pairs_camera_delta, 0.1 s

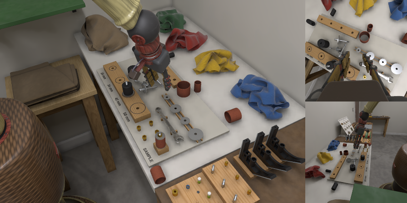R 25 -65 910, 17 42 89, 81 45 -37, 45. Base. Camera 705, -7 -72 -69

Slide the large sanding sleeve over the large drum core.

position x=+51 y=+19 z=-14 rotation rx=+5.3 ry=+9.0 rz=+1.4 grip=+8 | base forward=+0 left=+0 turn_left=+0.0
